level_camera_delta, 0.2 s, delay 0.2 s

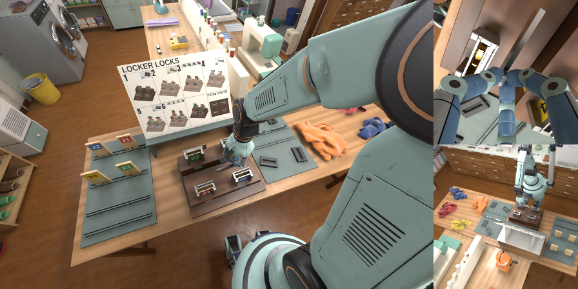R 71 549 293, -6 100 -5, -35 2 94, 3, tips 0 -12 147, 7 5 146, -6 5 146. Base. Camera 715, 0 83 56, 100 0 0

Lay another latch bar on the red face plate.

R433516454498499503497t500513493i496493497m504492496
